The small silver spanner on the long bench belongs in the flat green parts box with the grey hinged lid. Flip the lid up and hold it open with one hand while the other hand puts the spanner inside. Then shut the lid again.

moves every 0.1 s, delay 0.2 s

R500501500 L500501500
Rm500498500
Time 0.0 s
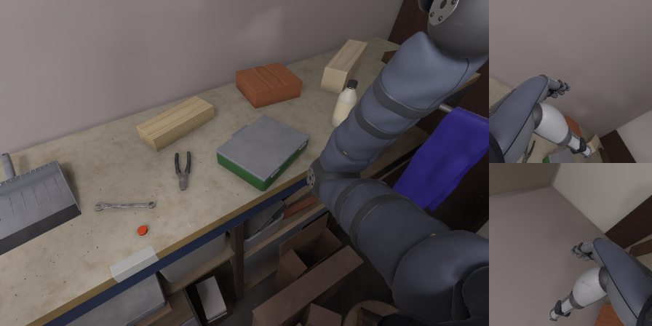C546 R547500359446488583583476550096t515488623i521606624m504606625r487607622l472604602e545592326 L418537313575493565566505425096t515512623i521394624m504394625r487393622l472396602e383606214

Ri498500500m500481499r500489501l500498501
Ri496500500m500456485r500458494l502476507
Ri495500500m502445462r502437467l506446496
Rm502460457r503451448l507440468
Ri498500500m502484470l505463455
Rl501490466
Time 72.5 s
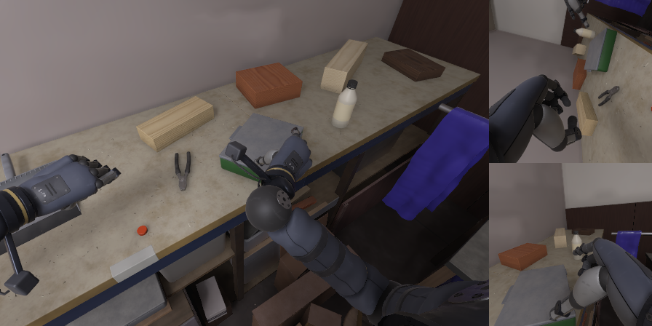C546 R522599357483558579576457548072t515488623i515605624m506543574r491540565l479539560e570631280 L431600329494571570417535457012t517472607i517434608m506456574r490459566l479461560e366551225

Lt499523515i499475514
Lt500526510i501479505
Lt501519503
Lt500510499
hold
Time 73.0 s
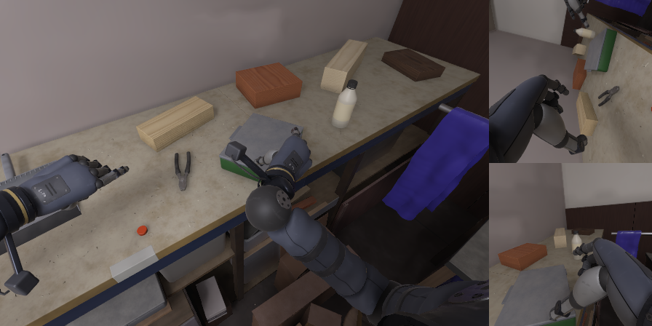C546 R522599357483558580576457548072t515488623i515605624m506543574r491540565l479539560e570631280 L431600329494571570417535457065t515506624i515396624m506456574r490459566l479461560e367551225

hold
hold
hold
hold
hold
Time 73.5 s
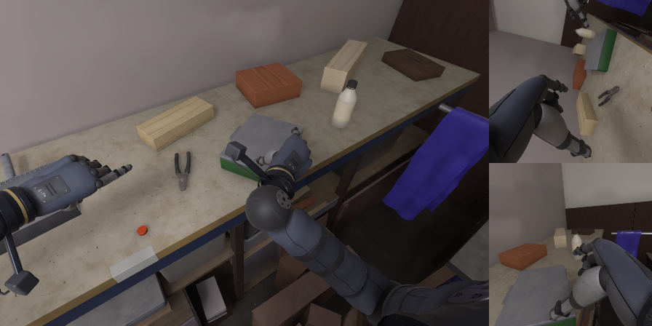C546 R522599357483558580576457548072t515488623i515605624m506543574r491540565l479539560e570631280 L431600329494571570417535457072t515512623i515394624m506456574r490459566l479461560e367551225

hold
hold
hold
hold
hold
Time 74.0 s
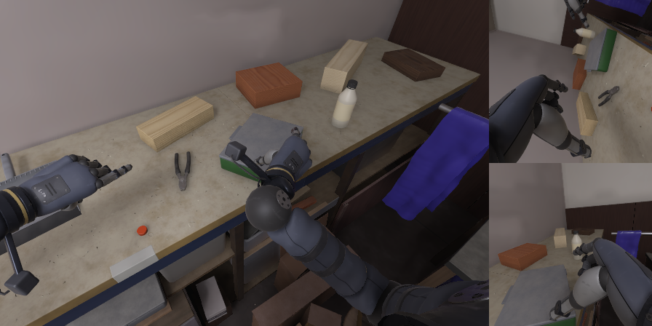C546 R522599357483558580576457548072t515488623i515605624m506543574r491540565l479539560e570631280 L431600329494571570417535457072t515512623i515394624m506456574r490459566l479461560e367551225

hold
hold
hold
hold
hold
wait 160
done
